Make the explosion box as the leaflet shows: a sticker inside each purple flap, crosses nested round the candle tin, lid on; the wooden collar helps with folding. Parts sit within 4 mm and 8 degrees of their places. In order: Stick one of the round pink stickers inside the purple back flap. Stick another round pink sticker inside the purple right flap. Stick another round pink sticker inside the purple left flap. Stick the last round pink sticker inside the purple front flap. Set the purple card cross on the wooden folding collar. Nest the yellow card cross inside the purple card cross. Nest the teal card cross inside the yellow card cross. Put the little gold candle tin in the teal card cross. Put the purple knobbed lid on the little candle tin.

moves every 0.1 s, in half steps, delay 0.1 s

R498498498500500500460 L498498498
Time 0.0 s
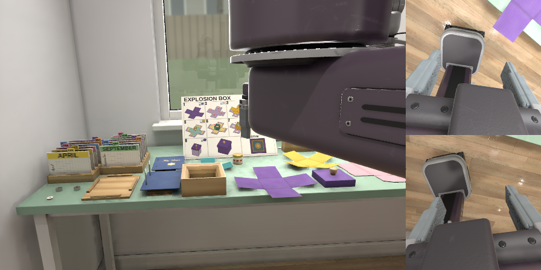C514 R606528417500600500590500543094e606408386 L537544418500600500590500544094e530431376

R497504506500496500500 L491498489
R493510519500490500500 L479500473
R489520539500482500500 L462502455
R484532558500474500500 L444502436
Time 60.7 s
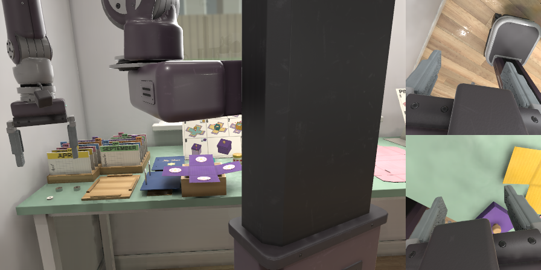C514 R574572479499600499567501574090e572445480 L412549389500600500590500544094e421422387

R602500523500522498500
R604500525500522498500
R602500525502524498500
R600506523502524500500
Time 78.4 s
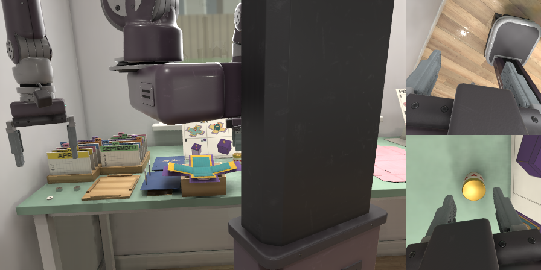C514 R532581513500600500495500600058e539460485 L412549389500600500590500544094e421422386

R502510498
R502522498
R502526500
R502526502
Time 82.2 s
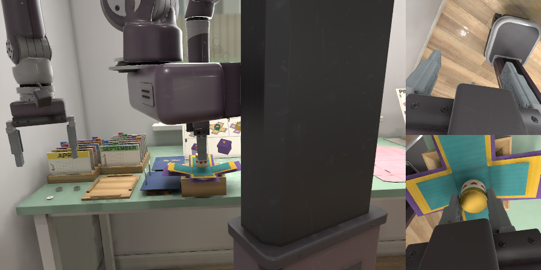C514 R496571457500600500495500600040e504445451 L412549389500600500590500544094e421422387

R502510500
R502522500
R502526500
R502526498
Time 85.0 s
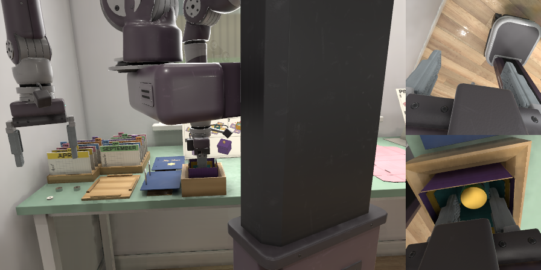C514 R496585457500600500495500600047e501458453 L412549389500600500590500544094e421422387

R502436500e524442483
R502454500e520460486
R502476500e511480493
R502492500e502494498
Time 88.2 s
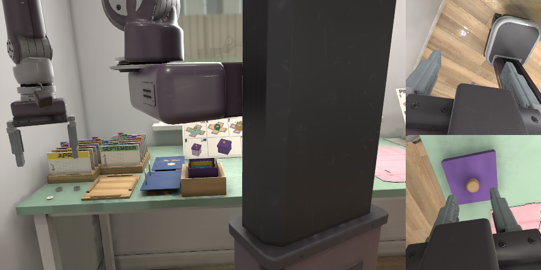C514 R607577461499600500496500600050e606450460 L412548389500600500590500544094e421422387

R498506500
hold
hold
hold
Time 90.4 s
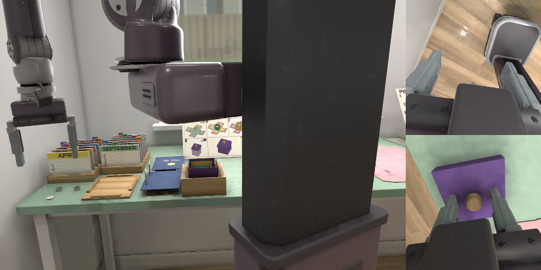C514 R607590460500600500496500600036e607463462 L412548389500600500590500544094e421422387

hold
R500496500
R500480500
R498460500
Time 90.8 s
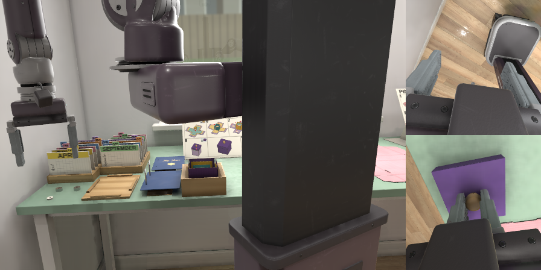C514 R607589460500600500496500600022e607462462 L412548389500600500590500544094e421422387

R494436499
R486416498
R467412502
R445418503
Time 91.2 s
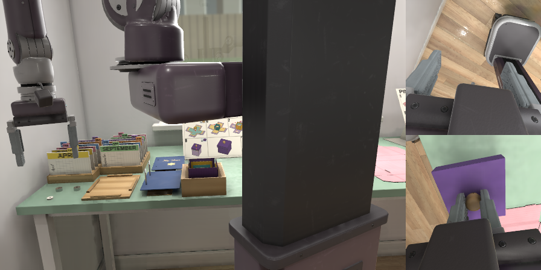C514 R604574461501600500497500600022e604449460 L412548389500600500590500544094e421422387

R423440506
R406462508
R398480507
R396494507
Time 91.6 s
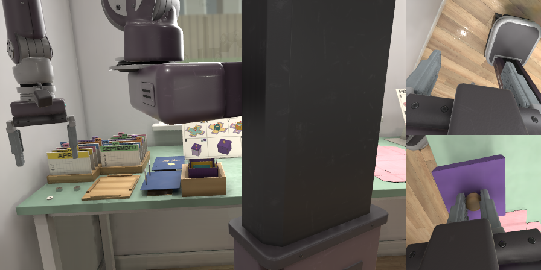C514 R586562462501600500497500600022e588436463 L412548389500600500590500544094e421422387

R396500507
R396500507
R396498507
R396498507
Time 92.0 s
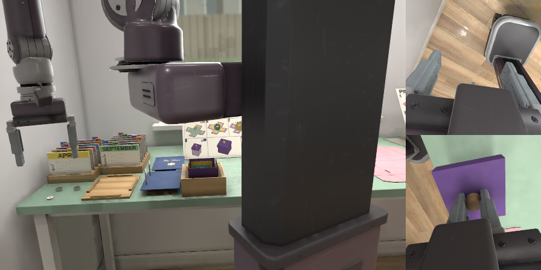C514 R563562465501600500497500600022e565435469 L412548389500600499590500544094e421422387

R396500509
R396500509
R398500507500500502500
R398500509
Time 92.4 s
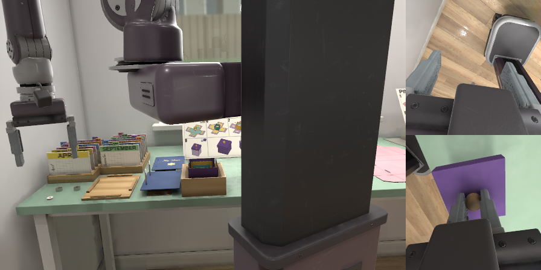C514 R536562467501600500497500600022e536435466 L412549389500600499590500544094e421422387

R398500509
R400498511e425502486 Le500500500
R414498511
R426498511
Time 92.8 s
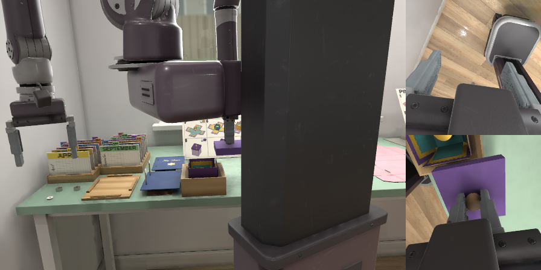C514 R517562468501600499497501600022e523435463 L412548389500600500590500544094e421422387

R434496510
R453498504
R468500500
R478500499
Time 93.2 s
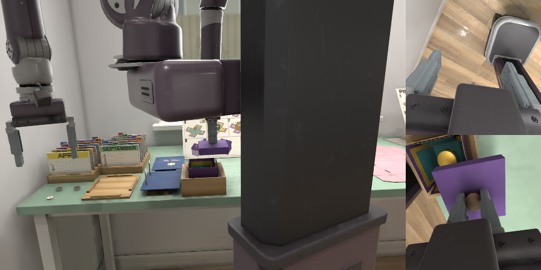C514 R504562470501600500497500600022e515436460 L412549389500600500590500544094e421422386

R490500501
hold
R502498500
hold
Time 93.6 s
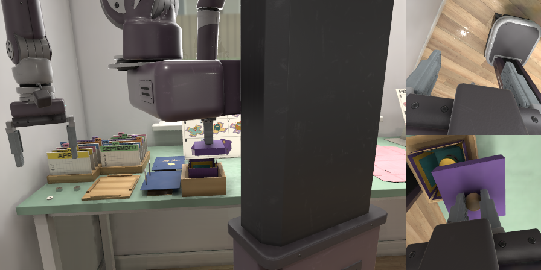C514 R502562470500600500497500600022e513437459 L412549389500600500590500544094e421422387

hold
R500498498
R494498487497500496500
R483498474491500491500
R473496460486500486500
R468498454482500482500
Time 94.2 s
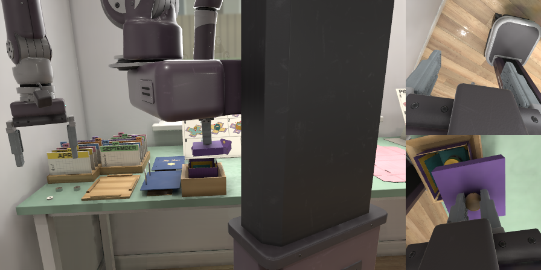C514 R500562468504600497497503600022e511437457 L412549389500600500590500544094e421422387

R473504462486500486500
R483512476491500493500
R494516487
R502518496498500500500
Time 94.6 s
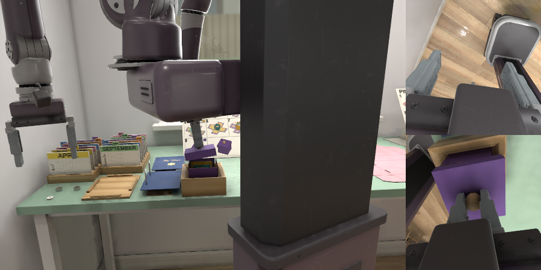C514 R493563460515598487498514599022e504441453 L411549389500600500590500544094e421422387

R504516499
R502512498
R507506495
R511500491
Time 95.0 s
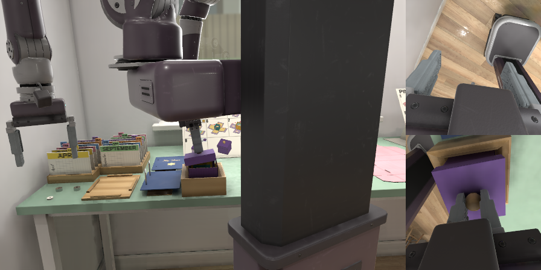C514 R493567459515598486498515599022e502445454 L412549389500600500590500544094e421422387

R511498489
R511498491502500502500
R511504493507500509500
R509508493514500516500
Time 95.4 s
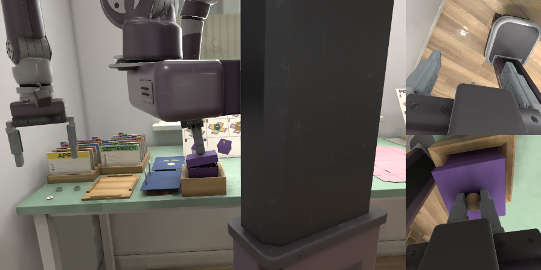C514 R495567457513598487498513599022e503444453 L412549389500600500590500544094e421422387

R507508493518500518500
R507508495518500518500
R502508498511500511500e507508491
R498508504e504512499
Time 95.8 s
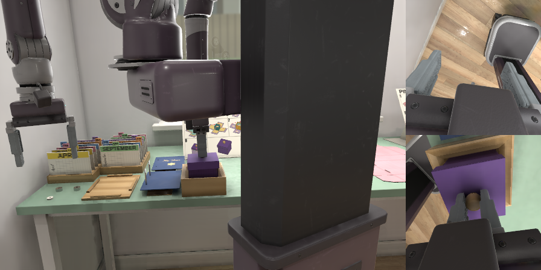C514 R496569456501600499497501600022e504443451 L412549389500600500590500544094e421422387

R498506504e502508502
Re500504502
hold
hold
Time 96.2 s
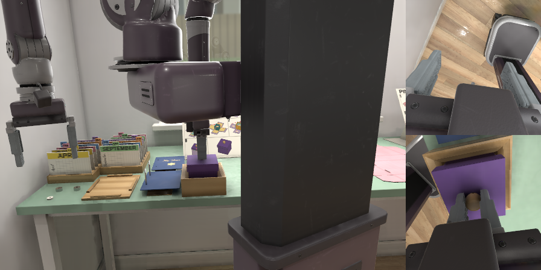C514 R496571457500600500497500600022e504445451 L412549389500600500590500544094e421422387

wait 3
R504498501
hold
hold
R502498498
hold
R502504498
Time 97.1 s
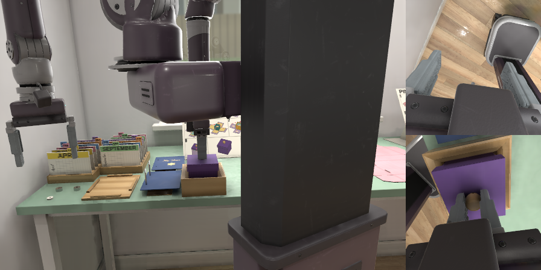C514 R496571457500600500497500600022e504445451 L412549389500600500590500544094e421422387

R502512498
R502514498e504516497 Le498500500
R502512500
R502508500
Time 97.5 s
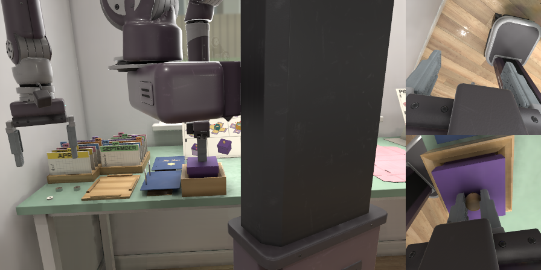C514 R496573457500600500497500600022e504447451 L412549389500600500590500544094e421422387

hold
hold
R504502501
R504500501500500500528
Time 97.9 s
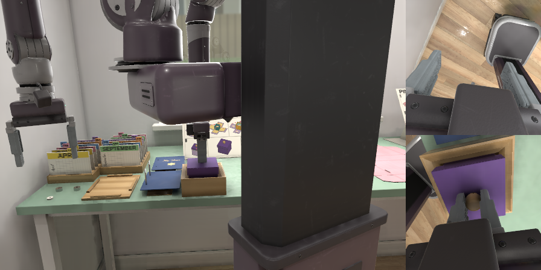C514 R496574457500600500497500600022e504448451 L412549389500600500590500544094e421422387

R502498498
hold
hold
R504496499
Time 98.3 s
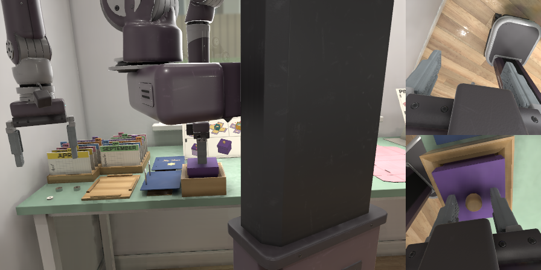C514 R496574457500600500497500600050e504447451 L412549389500600500590500544094e421422387

R504484499
R502466500
R502442500
R502424498
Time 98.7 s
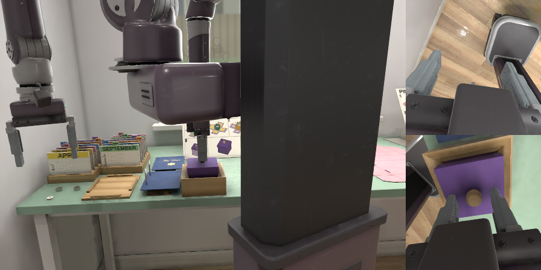C514 R496570457500600500497500600050e505444450 L412549389500600500590500544094e421422387

R502418498
R502420498500500500500
R502436500
R502458500
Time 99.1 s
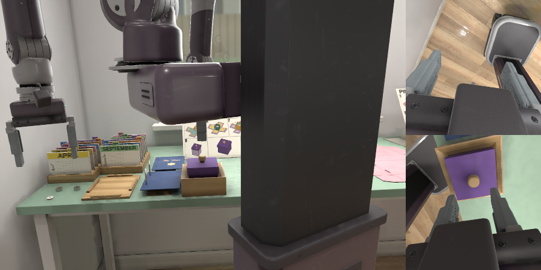C514 R496553457499600501497499600050e512428446 L412549389500600500590500544094e421422387

R502478500
hold
hold
hold
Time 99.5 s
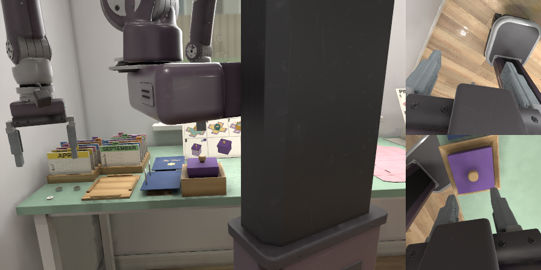C514 R496547457499600500497500600050e515424444 L412549389500600500590500544094e421422387

hold
hold
hold
hold
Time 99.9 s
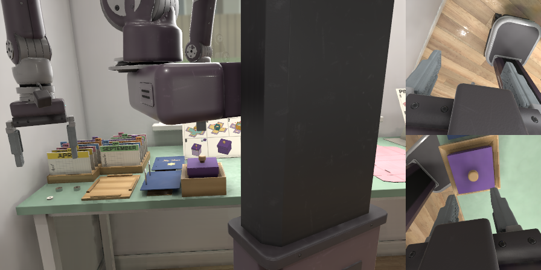C514 R496547457500600500497500600050e514424444 L412549389500600500590500544094e421422387

hold
hold
hold
hold
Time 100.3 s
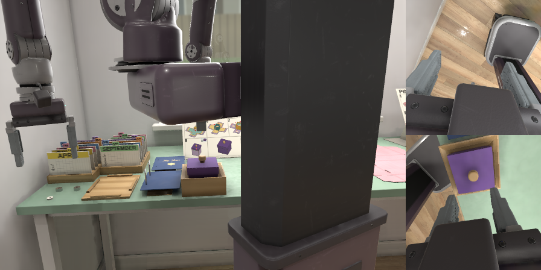C514 R496547457500600500497500600050e514424444 L412549389500600500590500544094e421422387

done
